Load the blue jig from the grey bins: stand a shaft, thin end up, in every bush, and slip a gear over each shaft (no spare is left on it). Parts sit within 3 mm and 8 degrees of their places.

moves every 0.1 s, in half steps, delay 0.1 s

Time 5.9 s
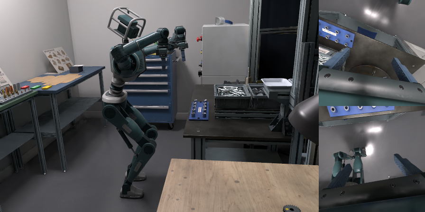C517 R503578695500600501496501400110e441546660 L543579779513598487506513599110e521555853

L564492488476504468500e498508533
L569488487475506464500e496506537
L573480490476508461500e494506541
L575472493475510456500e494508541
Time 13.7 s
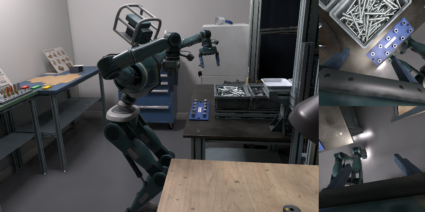C517 R511578571500600501477501403110e443546549 L582582724512594469407500462110e525554795

B512469492
B511471492
B511473493
B510474494
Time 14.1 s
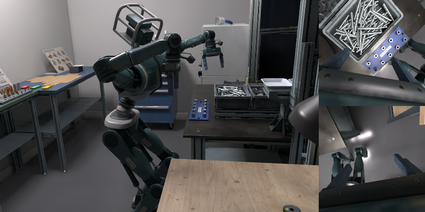C517 R510578556500600501475501403110e442546535 L585582707512594469406500465110e530554779

B509476495
B508479495
B507482495
B506484496
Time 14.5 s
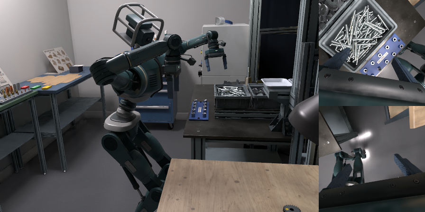C517 R509578544500600501474501404110e441546525 L587582694511594469406500466110e533554767

B506486497
B505489497
B503491497
B502494498
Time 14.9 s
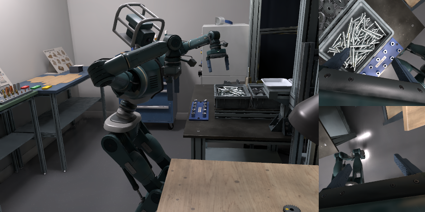C517 R509578538500600501473501404110e441546519 L588582687511594469406500467110e535554759

B501496499
hold
hold
L507500503505492504460
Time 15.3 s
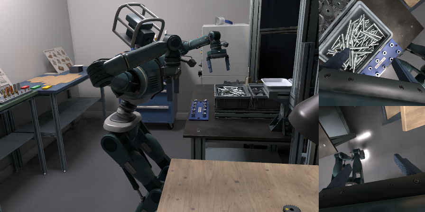C517 R509578536500600501472501404110e440546517 L588582685511594469405500467110e536554757

L519502507512482511460
L533504509522468519460
L543504514530456523460
L547502516534450525460
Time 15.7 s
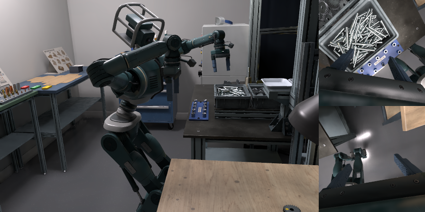C517 R509578537500600501472501404110e440546517 L593583687505598481413496451086e540550752

L547502516535450523460
L537502511529462514460
L523502509520476508500
L511500505509488503500
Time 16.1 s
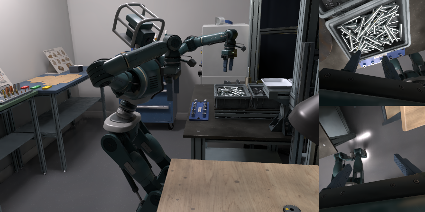C517 R509578536500600501472501404110e440546517 L602583690494600504433499426050e549544738

L504500502503496501500
hold
hold
L504508495502486503487
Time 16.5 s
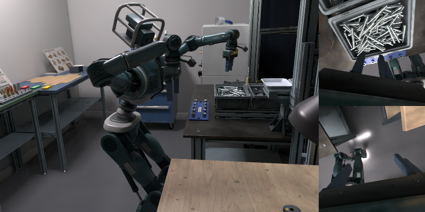C517 R509578537500600501472501404110e440546517 L602583690492600506436500423033e551543735

L508518490507466510500
L510536483511440519500e526502453
L514548481516420523500e533508439
L512558485524410525500
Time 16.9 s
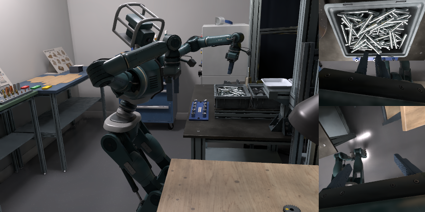C517 R509578536500600501472501404110e440546517 L604588688480598508463500407020e554544730

L507562488531408528500
L499564496537410526500
L495564503538416525500
L490562509535432520500
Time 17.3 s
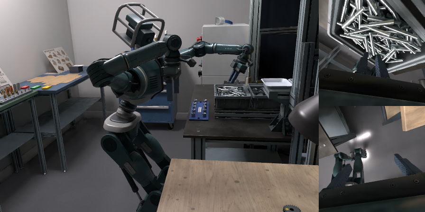C517 R509578536500600501472501404110e440546517 L605603686453588509533526410020e562553714

L487560513527452515500
L488552515516474509500
L491542516
L495528511
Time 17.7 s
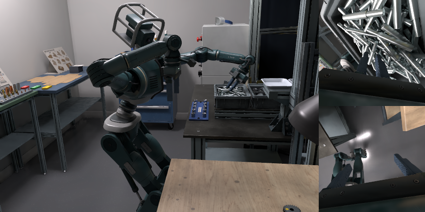C517 R509578536500600501472501404110e440546517 L603614689445583508550541424020e564559713

L496516505
L497506502500500500500
L499502503500500500481
hold
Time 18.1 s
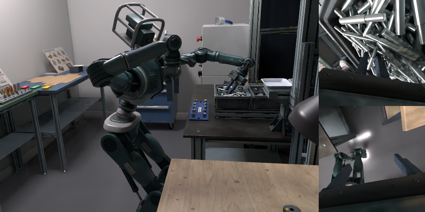C517 R509578536500600501472501404110e440546517 L602617690445583508550541424020e564560715

hold
hold
L500502500
L500494500
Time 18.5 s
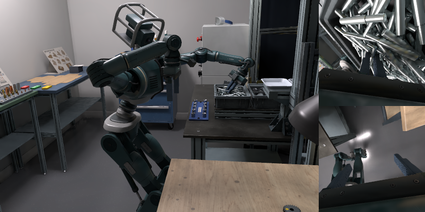C517 R509578536500600501472501404110e440546517 L602617690445583508550541424011e564560715

L500484500
L502468499495506496500
L502454499490516492500
L503448501479536487500
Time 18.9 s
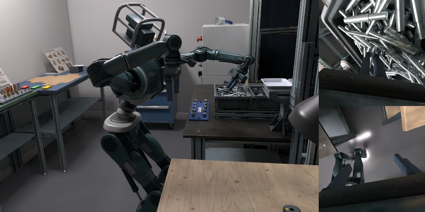C517 R509578537500600501472501404110e440546517 L602612690447584508548538421011e563558716

L506446501472556483500
L507446500467570479500e475460538
L507446500466578475500e473460542
L507448500470578474500
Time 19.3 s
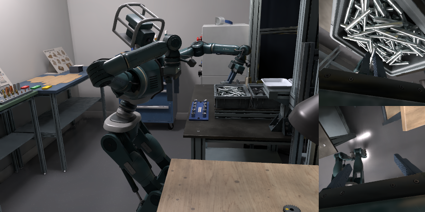C517 R509578536500600501472501404110e440546517 L603601690463592509513515402011e559551722

L507452500476574475500
L504462499483558482500
L504474499491538490500
L502488499497520495500
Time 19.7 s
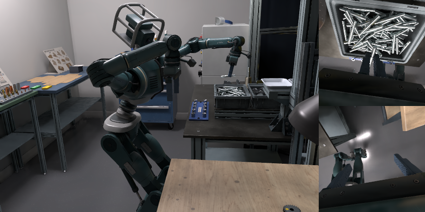C517 R509578537500600501472501404110e440546517 L604592690482598507467501406011e554546730

hold
L500500500
hold
L497500499497500499500
L483500497490506500500
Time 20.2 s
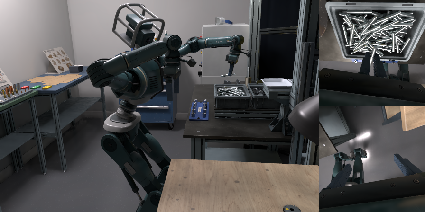C517 R509578537500600501472501404110e440546517 L605591690484598507461500408011e554545731

L467500494479516497500
L440500490461528495500
L416502487447538493500
L401506485439544485500
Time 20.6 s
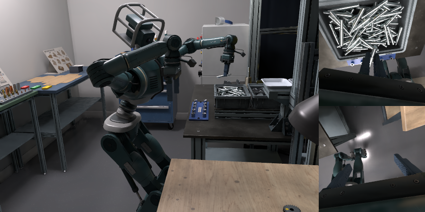C517 R509578536500600501472501404110e440546517 L595591688487598489448483416011e549548741

L397510483436546480500
L396514481436546476500
L398522482437544470500
L404534483437540463500
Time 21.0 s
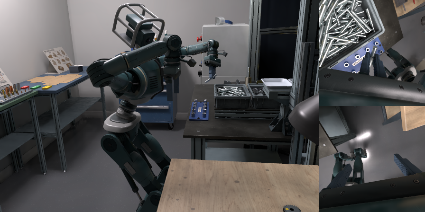C517 R509578537500600501472501404110e440546517 L574593684492586449420464452011e530562763

L411544486436536459500
L424554488438532455500e367560535
L440564490443526452500e381556517
L456574491452518458500
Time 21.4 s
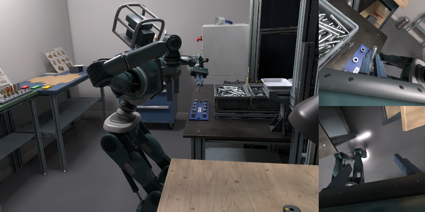C517 R509578537500600501472501404110e440546517 L556604682498557418403479488011e503576774

L468578492462512465500
L482568498478508478500e486502500
L493548500491504490500e508486502
L497526499
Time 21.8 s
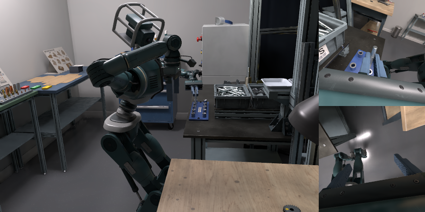C517 R509578537500600501472501404110e440546517 L550618680501536407400499499011e490582775

L498510501
L498500501502500499500
hold
hold
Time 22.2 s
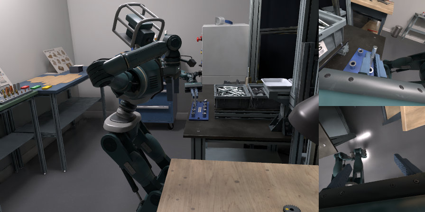C517 R509578537500600501472501404110e440546517 L550620680501536407400500499011e491581775

L508500487
L514500471e543480500
L524502450e576468495
L530504434499500498500e598468487
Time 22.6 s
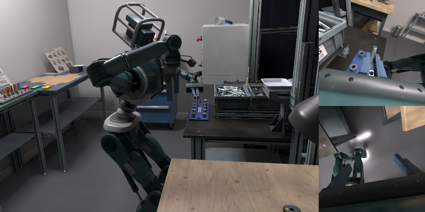C517 R509578537500600501472501404110e440546517 L552620676501536407400500499011e496579775

L536510428
L534516429
L526518449
L516516467
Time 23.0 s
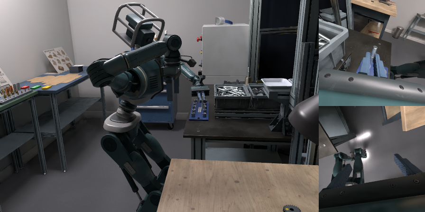C517 R509578536500600501472501404110e440546517 L559623661500535406400500500011e517574770

L509508484
hold
L500500500
L498500501498500501500
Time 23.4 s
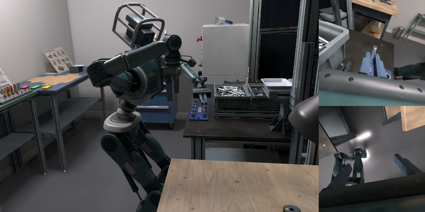C517 R509578537500600501472501404110e440546517 L560625658501535406400500499011e523573767

hold
hold
hold
L502502499499500498500
L503506501497500499500
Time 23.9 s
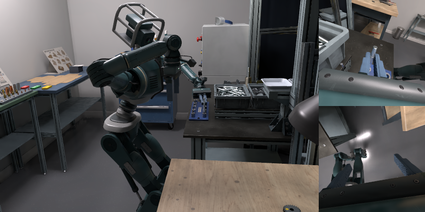C517 R509578537500600501472501404110e440546517 L560625658501535406400500499011e523573768

L500508500
L500508500
L500506500
L500506500
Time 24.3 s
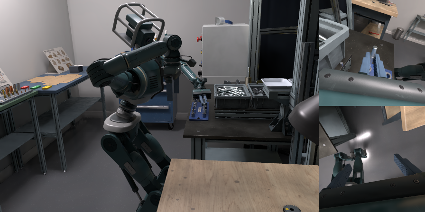C517 R509578537500600501472501404110e440546517 L560626658501534406400500499011e524574767

L500506500
L501506502
L501508502
L500510500
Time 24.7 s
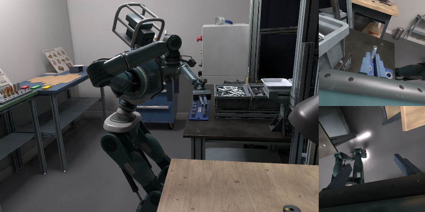C517 R509578536500600501472501404110e440546517 L560628658501534406400500499011e525574767

L500510500
L500508500
L500508500
L500510500
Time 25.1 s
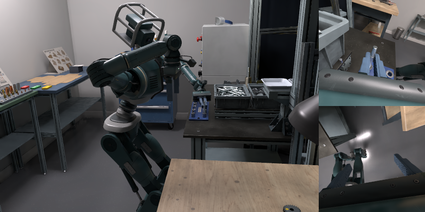C517 R509578537500600501472501404110e440546517 L560629658501534406400500499011e525575766

L500510500
L500510500
L500508500
L500508500
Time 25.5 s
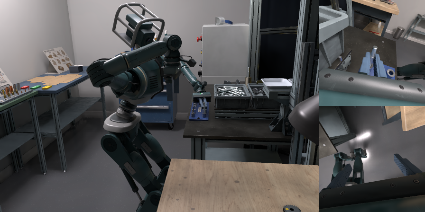C517 R509578537500600501472501404110e440546517 L560632658501534406400500499011e526575766

hold
hold
L500500500
hold
L500500500500500500521
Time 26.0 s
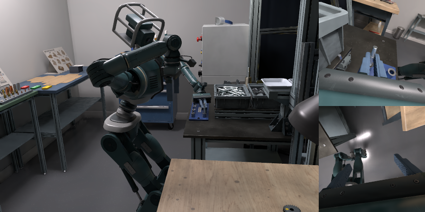C517 R509578537500600501472501404110e440546517 L560633658501534406400500499011e527576766

hold
hold
hold
L500498500
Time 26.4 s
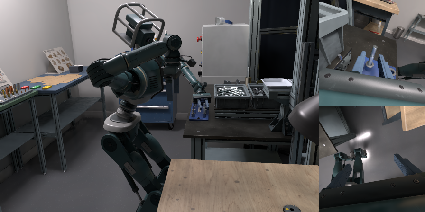C517 R509578537500600501472501404110e440546517 L560633658501534406400500499032e527576766

L500486500
L500468500
L501442502
L503422501
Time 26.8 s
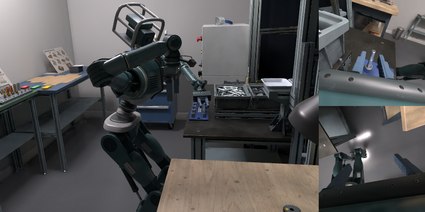C517 R509578537500600501472501404110e440546517 L560628658501534406400500499032e525575766

L504408502
L505404504
L508404509
L513406513
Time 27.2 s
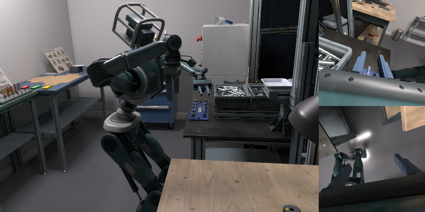C517 R509578537500600501472501404110e440546517 L561608659501534406400500499032e518572770

L525414522507498507500
L537428533517496518500
L554454548533492531500
L567476561545486542500
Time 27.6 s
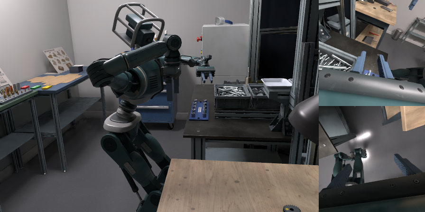C517 R509578537500600501472501404110e440546517 L569591667499546411401489495032e518570770

L574494571555480545500e556456469
L579504577560476546500e564442459
L580508579563470544500e566438451
L581510581563466540500
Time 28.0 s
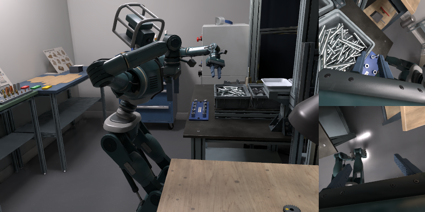C517 R509578536500600501472501404110e440546517 L586590683492577437412464468032e531559762

L581510581564462534500
L579512582565460528500
L577512578566462523500
L572510574562464516500
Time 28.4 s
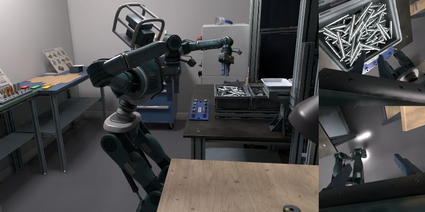C517 R509578537500600501472501404110e440546517 L601592698486594469431468435032e541551752

L555506557548470511500
L536506539532480505500
L518506519516490502500
L507504507507498500500
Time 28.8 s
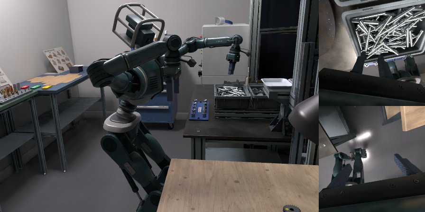C517 R509578536500600501472501404110e440546517 L611593709482598496448487416032e550546737

hold
hold
hold
hold
L504512502499500506488
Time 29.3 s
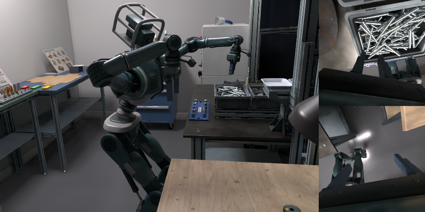C517 R509578537500600501472501404110e440546517 L611593709483598497447488416032e550546737

L508524504498502511500
L511546505496506519500
L511560505495506525500
L506570501497506524500
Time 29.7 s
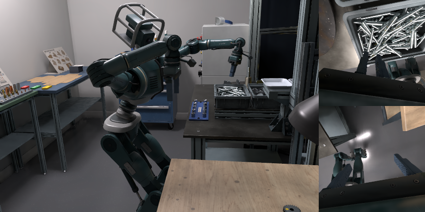C517 R509578537500600501472501404110e440546517 L613598710475597496447483417020e554549732

L499568496499506520500
L494554492499504513500
L494538492e506512494
L497524495
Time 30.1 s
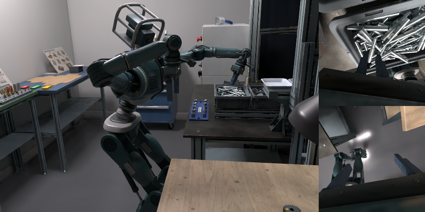C517 R509578536500600501472501404110e440546517 L613612709460592496447473419020e560558724

L498514497
hold
hold
L500500500500500500480
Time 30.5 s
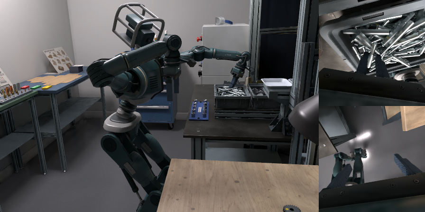C517 R509578537500600501472501404110e440546517 L612615708460592496447473419020e560558725

hold
hold
hold
L500498500
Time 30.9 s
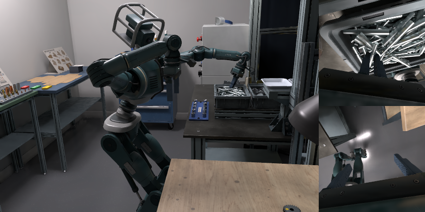C517 R509578537500600501472501404110e440546517 L612615708460592496447473419011e560558725

L500490500
L500476500
L496452493502500496500
L492430484503502491500
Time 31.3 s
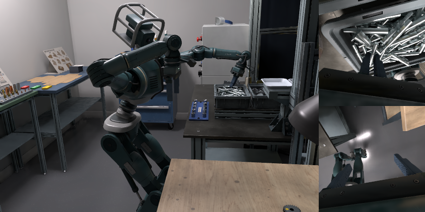C517 R509578537500600501472501404110e440546517 L612613708460592496447473419011e560558724

L483418468508504483500
L475418452512506478500
L469430439514506474500
L466446436514506474500e473448511
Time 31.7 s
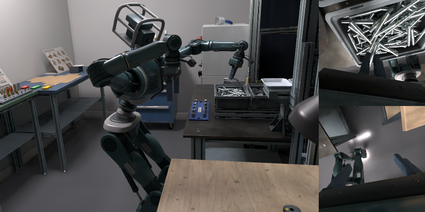C517 R509578537500600501472501404110e440546517 L608595700474596503442487420011e553544730

L472464444511504481500e481460501
L480478460507504488500
L489492481
hold
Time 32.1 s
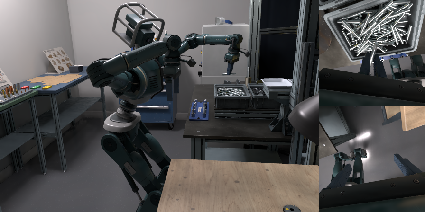C517 R509578536500600501472501404110e440546517 L603589690486598511438500421011e551538730

L500500500500500500500
hold
L499500498
L483498492489508502500
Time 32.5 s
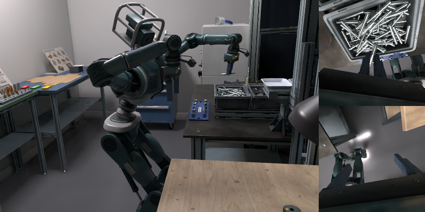C517 R509578537500600501472501404110e440546517 L603588690487598511438501422011e551538730

L464498483477518506500
L435500472461530510500
L412504458447540511500
L397506451438546508500
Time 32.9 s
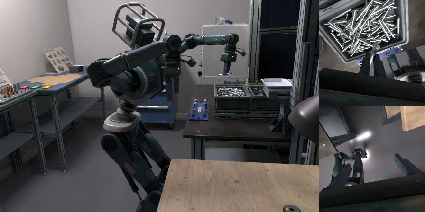C517 R509578536500600501472501404110e440546517 L595589686484599497429486431011e548541738

L392510450433550504500
L392518450430548499500e449562575
L395526452428546493500
L399534455426542487500
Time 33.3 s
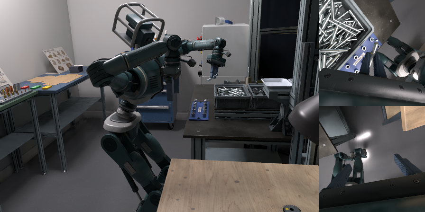C517 R509578537500600501472501404110e440546517 L573591676474588460412461473011e538552754

L406546457426538483500
L421558462427532477500
L434568467429528473500
L450582476434522474500
